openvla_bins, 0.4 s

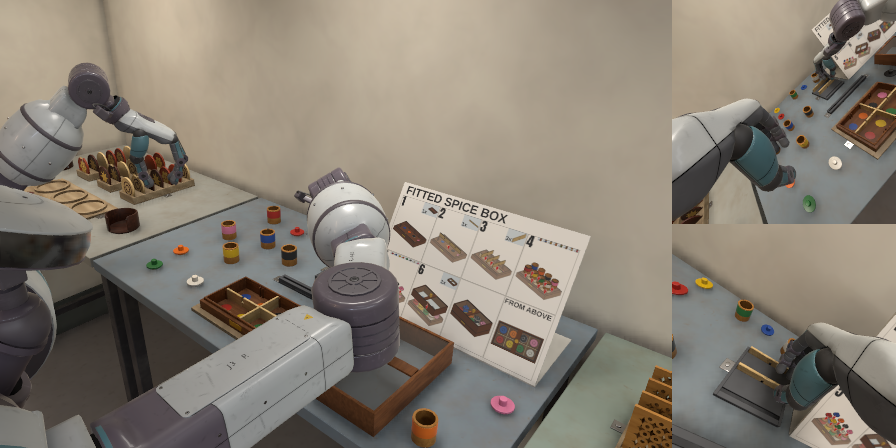R 51 91 1308, -2 90 43, 66 -31 68, 20, tips 21 38 153, 34 78 154, 9 79 155. L -413 -109 1262, -1 90 43, -86 22 -47, 36, tips 21 -30 153, 30 -86 155, 6 -86 154. Base. Camera 1511, 1 -90 -43

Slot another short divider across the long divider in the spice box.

128 129 129 128 129 127 44 128 128 128 128 128 128 128 128 128 128 128 128 128 128 128 76 128 128 128 128 128 128 128 128 128 128 128 128
